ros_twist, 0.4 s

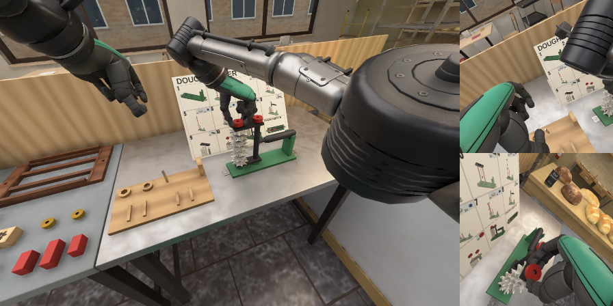R 626 75 188, 1 0 -100, 53 -85 0, 21, tips 14 28 124, 24 64 125, 6 64 125, -10 43 56, -22 42 51. L 496 243 281, 13 -23 -97, -87 -50 0, 25, tips 16 -19 106, 16 -75 108, 7 -44 74, -10 -40 66, -21 -40 59. Base. Head 10 24. Camera 213 16 418, 75 16 -64, 17 -98 -5

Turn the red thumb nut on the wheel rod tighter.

right_twist: {linear: {x: 0.000, y: 0.001, z: 0.000}, angular: {x: 0.00, y: 0.00, z: 0.00}}
right_gripper: {position: 0.023}
right_thumb: {thumb_x: -0.015, thumb_y: -0.076, thumb_z: 0.028}
right_index: {index_x: 0.006, index_y: 0.039, index_z: 0.012}
right_middle: {middle_x: 0.001, middle_y: 0.037, middle_z: 0.014}
right_ring: {ring_x: 0.000, ring_y: 0.000, ring_z: 0.000}
right_little: {little_x: 0.000, little_y: 0.000, little_z: 0.000}
left_twist: {linear: {x: 0.000, y: 0.000, z: 0.000}, angular: {x: 0.00, y: 0.00, z: 0.00}}
left_gripper: {position: 0.025}
left_thumb: {thumb_x: 0.000, thumb_y: 0.000, thumb_z: 0.000}
left_index: {index_x: 0.000, index_y: 0.000, index_z: 0.000}
left_middle: {middle_x: 0.000, middle_y: 0.000, middle_z: 0.000}
left_ring: {ring_x: 0.000, ring_y: 0.000, ring_z: 0.000}
left_little: {little_x: 0.000, little_y: 0.000, little_z: 0.000}
cmd_vel: {linear: {x: 0.000, y: 0.000}, angular: {z: 0.000}}
head: {pan: 0.00, tilt: 0.00}
